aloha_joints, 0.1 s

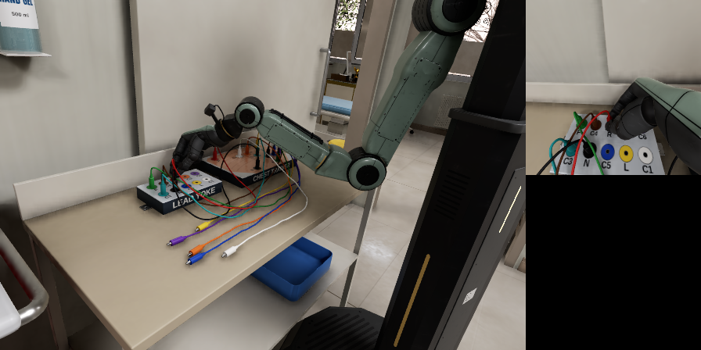R joints -54 8 109 -6 -69 60, 422 496 66, -11 58 -81, 99 12 -5, 0, tips 19 45 149, 22 69 151, 8 54 75, -13 51 67. Torso joints 608. Base. Camera -378 748 424, 76 -51 -40, -52 -85 9
[-0.934, 0.137, 1.897, -0.100, -1.207, 1.043, 0.00, 0.019, 0.045, 0.149, 0.022, 0.069, 0.151, 0.008, 0.054, 0.075, -0.013, 0.051, 0.067, 0.608, 0.000, 0.000, 0.000]

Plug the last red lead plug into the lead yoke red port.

[-0.937, 0.137, 1.875, -0.103, -1.200, 1.045, 0.00, 0.025, 0.083, 0.131, 0.029, 0.031, 0.131, 0.008, 0.054, 0.075, -0.013, 0.050, 0.068, 0.608, 0.000, 0.000, 0.000]
